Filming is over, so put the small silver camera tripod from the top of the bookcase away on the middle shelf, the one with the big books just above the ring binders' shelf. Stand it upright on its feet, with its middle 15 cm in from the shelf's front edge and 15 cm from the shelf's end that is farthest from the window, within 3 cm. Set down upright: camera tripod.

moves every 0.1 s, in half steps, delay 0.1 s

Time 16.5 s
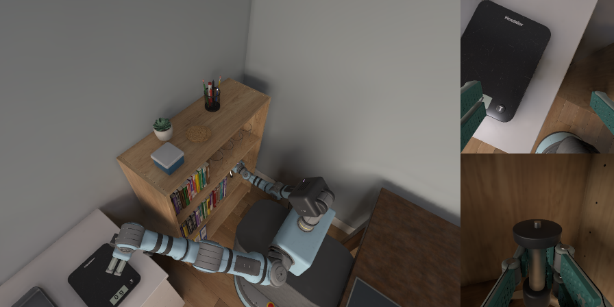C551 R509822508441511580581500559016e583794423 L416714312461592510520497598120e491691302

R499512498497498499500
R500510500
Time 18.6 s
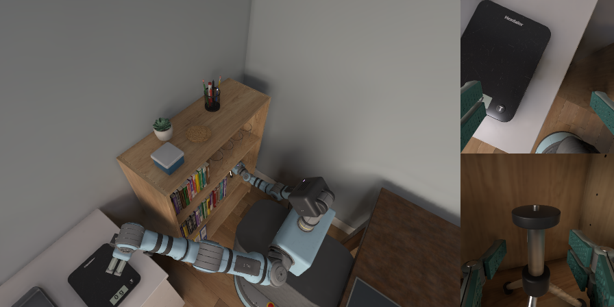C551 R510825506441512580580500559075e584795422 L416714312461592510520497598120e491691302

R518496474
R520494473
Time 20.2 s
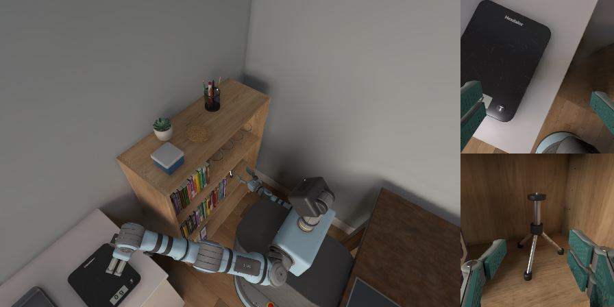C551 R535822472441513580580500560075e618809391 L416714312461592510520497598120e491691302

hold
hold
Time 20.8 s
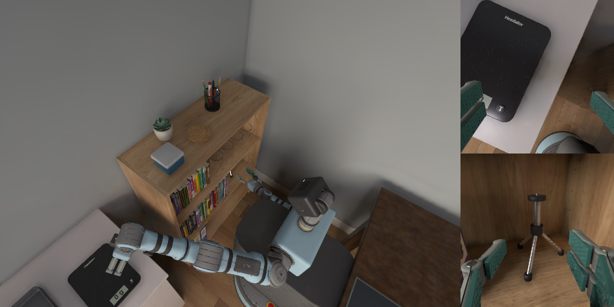C551 R535822472441512580580500560076e617809391 L416714312461592510520497598120e491691302

hold
hold
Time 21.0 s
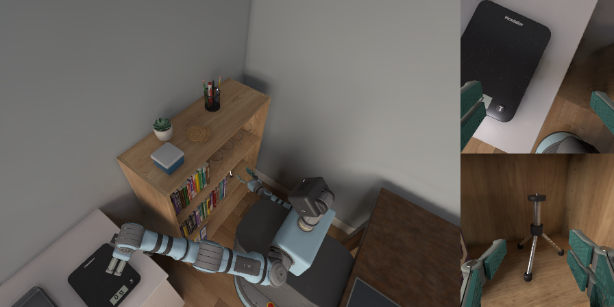C551 R535822472441512580580500560076e617809391 L416714312461592510520497598120e491691302

done
